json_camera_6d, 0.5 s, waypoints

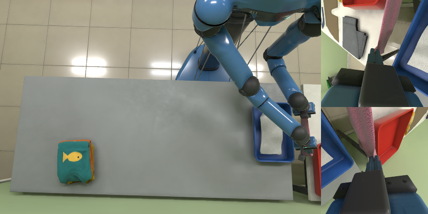R 781 228 1290, 62 47 63, 77 -19 -61, 4. L 790 42 1322, 64 31 70, -76 14 63, 3. Base. Camera 1452, 1 -17 -99
{"right": {"position": [0.781, 0.228, 1.290], "rotation": [0.168, -0.860, 0.482, 0.767, -0.193, -0.611], "gripper": 0.004}, "left": {"position": [0.790, 0.042, 1.322], "rotation": [-0.105, 0.939, -0.326, -0.761, 0.135, 0.635], "gripper": 0.003}, "base": [0.000, 0.000, 0.000]}

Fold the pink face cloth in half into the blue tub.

{"right": {"position": [0.779, 0.228, 1.291], "rotation": [0.168, -0.859, 0.484, 0.766, -0.195, -0.612], "gripper": 0.001}, "left": {"position": [0.788, 0.041, 1.323], "rotation": [-0.104, 0.941, -0.322, -0.763, 0.133, 0.632], "gripper": 0.002}, "base": [0.000, 0.000, 0.000]}
